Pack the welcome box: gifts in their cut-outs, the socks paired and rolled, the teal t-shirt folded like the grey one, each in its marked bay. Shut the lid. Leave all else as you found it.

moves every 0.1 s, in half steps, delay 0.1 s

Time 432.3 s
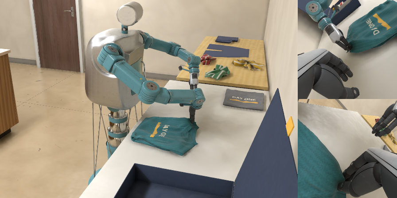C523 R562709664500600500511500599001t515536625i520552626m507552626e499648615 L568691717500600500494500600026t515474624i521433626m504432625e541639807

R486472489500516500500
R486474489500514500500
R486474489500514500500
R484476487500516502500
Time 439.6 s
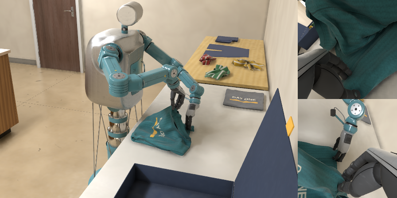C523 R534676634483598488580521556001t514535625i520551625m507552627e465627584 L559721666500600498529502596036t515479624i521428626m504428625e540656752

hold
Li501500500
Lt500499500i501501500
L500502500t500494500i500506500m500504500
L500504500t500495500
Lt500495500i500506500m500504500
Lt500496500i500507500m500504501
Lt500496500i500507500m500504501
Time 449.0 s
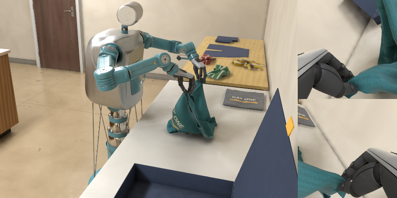C523 R548646616521598502597479513001t513536625i520551625m508553627e451619580 L578661707514597480446524581003t513465625i522449626m505446626e543635806

R513464486501512486500 L527448540490480490500
R513464484499512485500t506531486i499482491 L529450540490480490500
R513466484499512484500t507532486m504486493 L528450542492480490500
R513466486499512484500 L526448542492480490500
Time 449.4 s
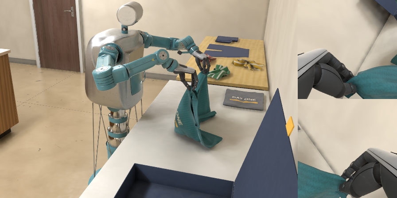C523 R551639613532595500595468505001t511536624i520551625m501552627e450618580 L584650716525594476437534570003t513465625i522449626m505446626e540632813

R513466486501512486500 L527448540490482490500e485478525
R515464487501512486500m502485492 L527450540490482490500e485478525
R515464485499512484500 L529450540490480490500
R513466486499512484500 L529448540490480490500
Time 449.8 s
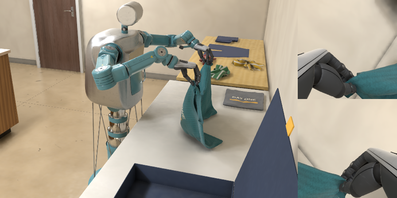C523 R554632610541591497591459497001t511536624i521550625m504553628e450618580 L590640723534591474432542560003t512465625i522449626m505446626e537627819

R513464486499512485500 L527448540490480490500
R513462486499510485500 L525446540492480488500
R513458488499510484500 L523444535492484488500
R512454490498510481500 L524442531491486486500
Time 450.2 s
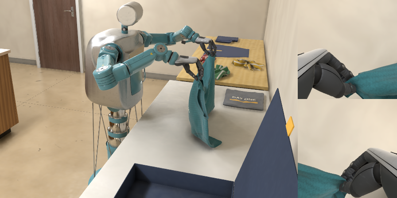C523 R558623607552585493585448489001t511536624i521551625m504554628e451618580 L596628733545585474427552544003t512465625i522449626m505445627e535625822

R512448492498508481500 L521440527491486484500
R509446494495508483500e508492500 L520438522493486482500
R510444492495508483500e510490500 L520438522493488482500
R510444492495508483500e512494500 L520436522493488482500
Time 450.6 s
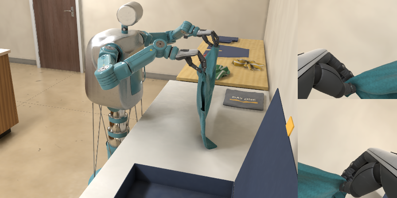C523 R561612605562578487576437485001t511537624i521551625m504554628e453617580 L602614739557578474430563533003t511465625i522449626m505445627e534623823

R511444494496508481500e520494504 L520436522493488482500
R511444494496508481500 L518436520493490482500
R509450494497508483500 L516444520493490484500
R507458495497506485500 L515452517493490486500
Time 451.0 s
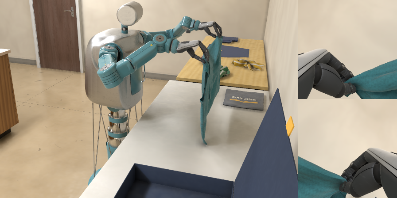C523 R564600603571568481566427483001t511537624i521551625m504554628e457615581 L606600744569569476436573524003t511464625i522449626m505445627e535620822

R507468495496504489500 L511462515496492489500
R505476497497502493500 L508474510498496491500
R502486498499502496500 L503488505
hold
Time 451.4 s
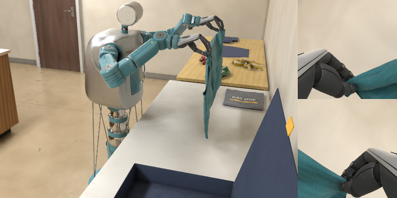C523 R565592602575562477560422483001t511537624i521551625m504554628e459615581 L609592747575562477441579518003t511464625i522449626m505445627e536620821

L500500500
hold
hold
hold
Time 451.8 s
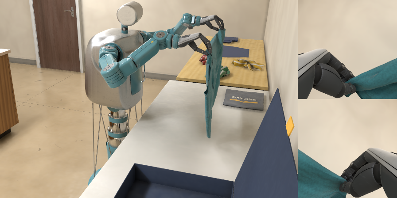C523 R565592602576561477559421482000t511537624i521551625m504554628e460615581 L609591747576561477441579518003t511464625i522449626m505445627e536620821

hold
hold
hold
hold
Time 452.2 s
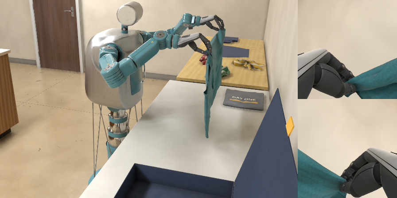C523 R565592602576561477559421482000t511537624i521551625m504554628e460615581 L609592747576561477441579518003t511464625i522449626m505445627e536620821

hold
hold
hold
hold
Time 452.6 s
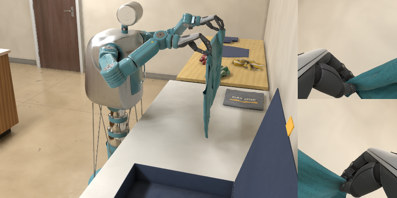C523 R565592602575561477559421482000t511537624i521551625m504554628e460615581 L609592747575561477441579518003t511464625i522449626m505445627e536620821

hold
hold
hold
hold
hold
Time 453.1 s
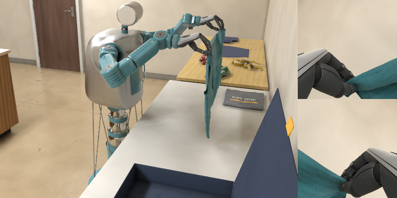C523 R565592602575561477559421482000t511537624i521551625m504554628e460615581 L609592747575561477441579518003t511464625i522449626m505445627e536620821

hold
hold
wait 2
B497498500
B490495500
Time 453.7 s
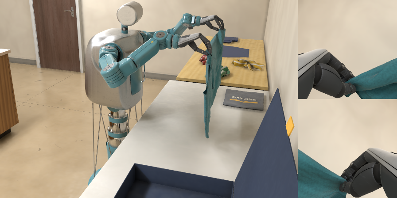C523 R565592602575561477559421482000t511537624i521551625m504554628e460615581 L609592747575561477441579518003t511464625i522449626m505445627e536620821

B482492500
B474488500
B466485501
B459482501
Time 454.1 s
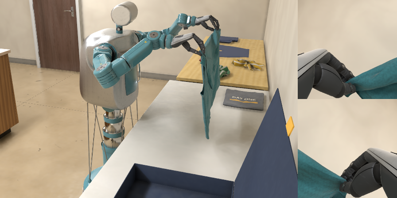C523 R556592601575561477559421482000t511537624i521551625m504554628e452615580 L600592746575562477441579518003t511464625i522449626m505445627e528620820

B454479501
B449476501
B444474501
L498498500 B441473501
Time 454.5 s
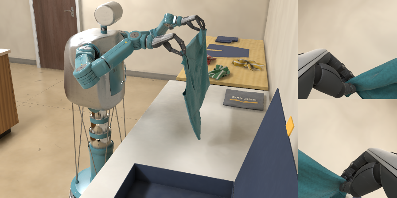C523 R533592598576561477559421482000t511537624i521551625m504554628e430615577 L576592743576561477441579518002t511464625i522449626m505445627e506620818

B440472501
B439472501
B439472500
B441473500
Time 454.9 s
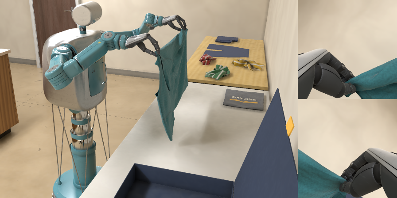C523 R503592594576561477559421483000t511537624i521551625m504554628e401615573 L546591740576561478441579518002t511464625i522449626m505445627e476620814

B444474501
B448476501
B452478501
B458481501
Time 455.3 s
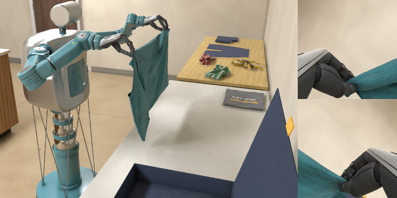C523 R476592591576561477559421483000t511537624i521551625m504554628e374615570 L519591736576561478441579518002t511464625i522449626m505445627e448620810

B465484501
B472487500
B480490500
B488494500
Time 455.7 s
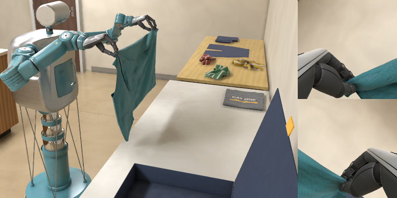C523 R460591589576561478559421483000t511537624i521551625m504554628e356615567 L502591734576561478441579518002t511464625i522449626m505445627e430620808

hold
hold
hold
hold
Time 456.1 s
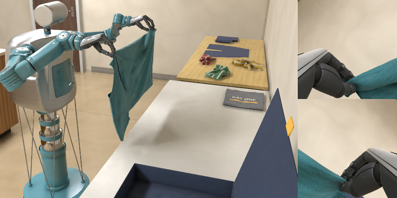C523 R458592588576561478559421483000t511537624i521551625m504554628e353615567 L501592734576562478441579518002t511464625i522449626m505445627e426620807

hold
hold
hold
hold
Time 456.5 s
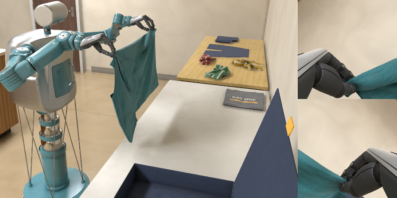C523 R458592588576561478559421483000t511537624i521551625m504554628e353615567 L501591734576561478441579518002t511464625i522449626m505445627e427620807

hold
hold
hold
hold
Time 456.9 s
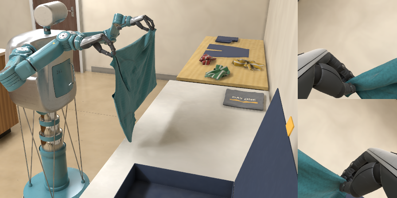C523 R458592588576561478559421483000t511537624i521551625m504554628e353615567 L501591734576561478441579518002t511464625i522449626m505445627e427620807

hold
hold
hold
hold
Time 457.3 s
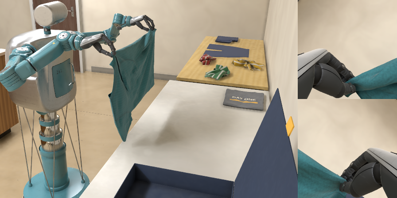C523 R458592588576561478559421483000t511537624i521551625m504554628e353615567 L501591734576561478441579518002t511464625i522449626m505445627e427620807

hold
hold
hold
hold
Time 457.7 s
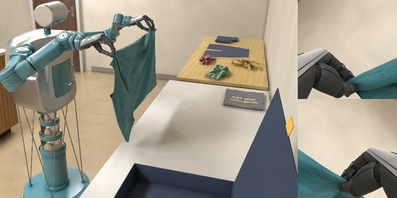C523 R458592588576561478559421483000t511537624i521551625m504554628e353615567 L501591734576561478441579518002t511464625i522449626m505445627e427620807

hold
hold
hold
hold
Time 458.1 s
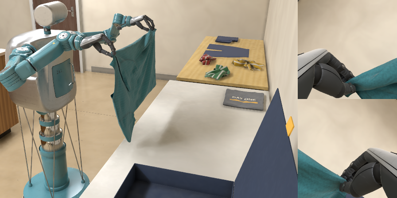C523 R458592588576561478559421483000t511537624i521551625m504554628e353615567 L501591734576561478441579518002t511464625i522449626m505445627e427620807

hold
hold
hold
hold
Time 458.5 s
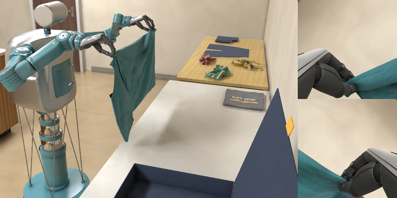C523 R458592588576561478559421483000t511537624i521551625m504554628e353615567 L501591734576561478441579518002t511464625i522449626m505445627e427620807

hold
hold
hold
hold
hold
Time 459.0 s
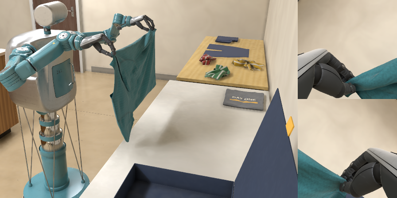C523 R458592588576561478559421483000t511537624i521551625m504554628e353615567 L501591734576561478441579518002t511464625i522449626m505445627e427620807

hold
R498500500 L498500500
R491504502501500504500 L491504502501500504500
R481508502502500511500 L482508507502500509500
R469512504505500515500 L473512511505500515500
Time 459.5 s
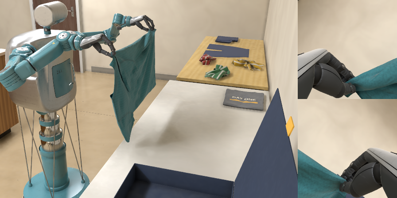C523 R457592588575562478560422483000t511537624i521551625m504554628e352615566 L500592734575562478440578518002t511464625i522449626m505445627e426619807

R458516506506500520500 L464516515506500520500
R454518507508500522500 L462518517506500522500
R456518507508500522500 L462520515505500524500
R462524505505500524500 L467524514507500524500
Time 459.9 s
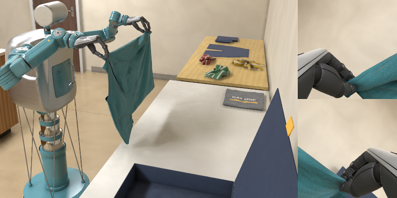C523 R449596590566573481570431479001t511537624i521551625m504554628e348613566 L493596737566572480431569521003t511464625i522449626m505445627e424617810

R467530503505500524500 L469530510507502524500
R475540503507502524500 L478542508507500524500
R483550503508502522500 L484550507508500522500
R489556504508500522500 L489556504508500522500
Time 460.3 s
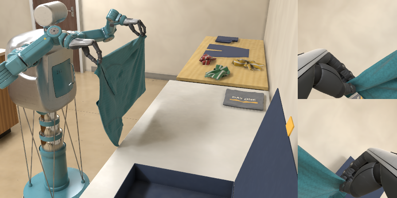C523 R441603591553583484580445476001t511536624i521551625m504554628e345612565 L486603739553583484420555524003t511465625i522449626m505445627e422616812

R489558504507500524500 L489558504506500522500
R489558504507500524500 L489558504505500524500
R489560502506500522500 L489558504507500524500
R489558502506500522500 L491558502508500522500
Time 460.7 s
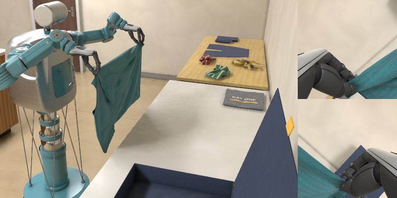C523 R438615592538592489588460473001t511536624i521550625m504554628e345613565 L483615740538592488412540526003t511465625i522449626m505445626e421617812

R491560502508500522500 L491560502506500522500
R493560503506500522500 L493560503506500522500
R494562501506500522500e502504500 L495562503506500520500e500508498
R496562501506500520500 L496564501506500520500e500506500
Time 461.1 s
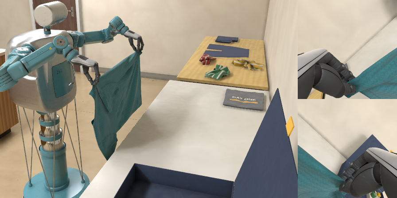C523 R436629592523597493593476472001t511536625i521550625m504553628e345615565 L480628741523597493407524528003t511465625i522449626m505445626e421619812

R496562499507500518500 L496562501506500520500
R498562502507500518500 L498562502506500520500
R498562502504500519500 L498562502505500517500
R498556500505500517500 L498558502505500515500
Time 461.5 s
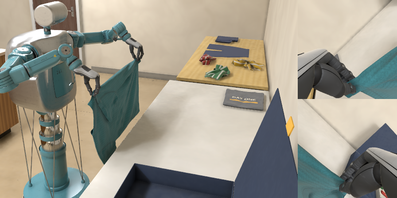C523 R434642593509600498595490471001t511536625i521550625m504553627e346617565 L479642741509600497405509529002t511465625i522450626m505446626e422622812

R496550499505500515500 L498550502505500513500
R498538500504500511500 L498536500504500511500
R498526502 L498526500502500509500
R500512500500500502500
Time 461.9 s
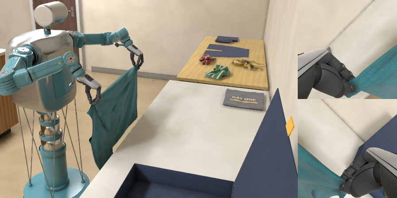C523 R434652593499600501596501471001t511536625i521550625m504553627e348620566 L478652741500600500404499529002t511465625i522450626m505446626e422624811

R498504500500500502500 L500504502
hold
hold
hold
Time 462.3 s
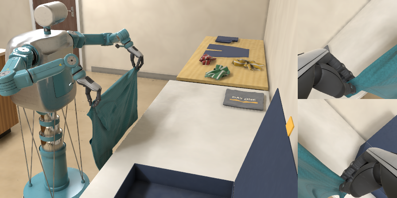C523 R433655593497600501596503471001t511536625i521550625m504553627e348620566 L478655742497600501404497529002t511465625i522450626m505446626e422625811

L500498500
R502498498
L502498500
R502498500 L502498500
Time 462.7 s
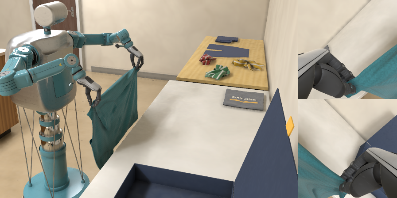C523 R433655593497600501596503471001t511536625i521550625m504553627e348620566 L478655742497600501404497529002t511465625i522450626m505446626e422625810

hold
hold
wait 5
B501500500
B506500500
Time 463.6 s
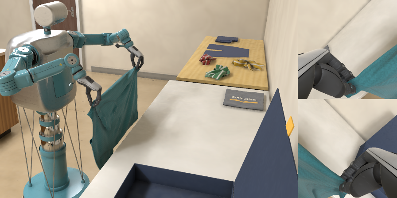C523 R434654593497600501596503471001t511536625i521550625m504553627e348620566 L478654742497600501404497529002t511465625i522450626m505446626e423625810

B517500500
B530500500
B542501500
B551501500
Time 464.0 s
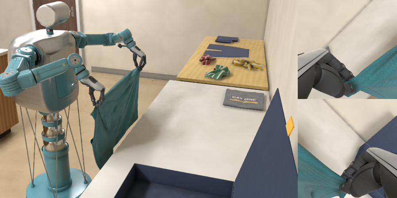C523 R440654591497600501596503471001t511536625i521550625m504553627e355620564 L484654740497600501404497529002t511465625i522450626m505446626e429625808

B558500500
B561500500
B560500499
B557500499
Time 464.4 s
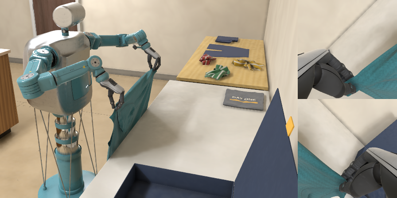C523 R461654585497600501596503471001t511536625i521550625m504553627e379620557 L505654734497600501404497529002t511465625i522450626m505446626e453625801

B551501500
Rt507532486 B543501500
B533500500
B521500500
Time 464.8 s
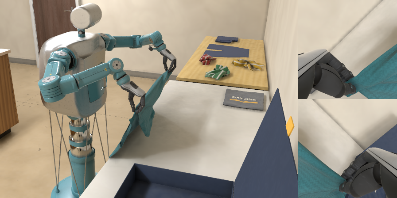C523 R487655578497600501596504471001t511536625i521550625m504553627e401620551 L532655726497600501404497529002t511465625i522450626m505446626e476625795

hold
hold
hold
hold
